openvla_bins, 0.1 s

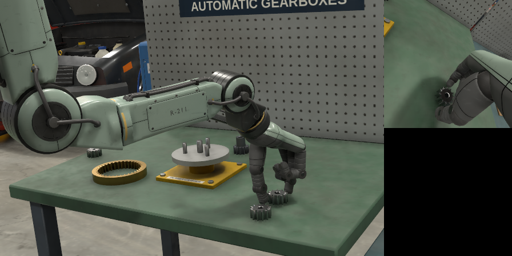R 172 127 1169, 7 96 26, 80 -21 56, 32, tips 19 21 149, 19 92 150, 8 53 90, -13 48 80. Base. Camera 456, -8 -96 -25

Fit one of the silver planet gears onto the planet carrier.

128 129 128 128 128 128 71 128 128 128 128 128 128 128 128 128 128 128 128 128 128 128
